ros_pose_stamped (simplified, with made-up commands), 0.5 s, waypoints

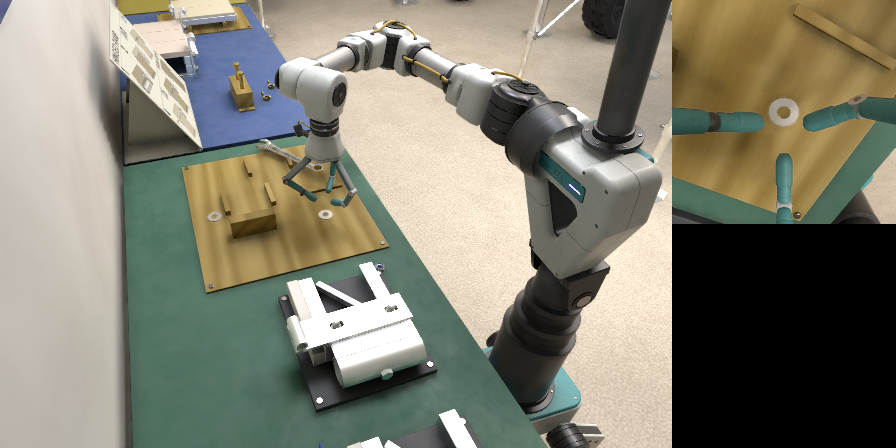R 438 -315 27, 0 0 -100, -100 1 0, 37, tips 0 -25 166, 21 12 165, -21 13 166. Base. Camera 658 509 730, -21 -72 -66, -96 28 0
pose: {position: {x: 0.4384, y: -0.3150, z: 0.0265}, orientation: {x: 0.704, y: -0.710, z: 0.000, w: 0.000}}
gripper: {position: 0.0369}
thumb: {thumb_x: 0.0000, thumb_y: -0.0252, thumb_z: 0.1656}
index: {index_x: 0.0213, index_y: 0.0123, index_z: 0.1655}
middle: {middle_x: -0.0214, middle_y: 0.0125, middle_z: 0.1658}
base: {forward: 0.0000, left: 0.0000, turn_left: 0.000}

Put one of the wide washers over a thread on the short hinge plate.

pose: {position: {x: 0.4394, y: -0.3154, z: -0.0206}, orientation: {x: 0.704, y: -0.710, z: 0.000, w: 0.000}}
gripper: {position: 0.0437}
thumb: {thumb_x: 0.0000, thumb_y: -0.0274, thumb_z: 0.1667}
index: {index_x: 0.0239, index_y: 0.0134, index_z: 0.1677}
middle: {middle_x: -0.0244, middle_y: 0.0145, middle_z: 0.1678}
base: {forward: 0.0000, left: -0.0001, turn_left: 0.000}
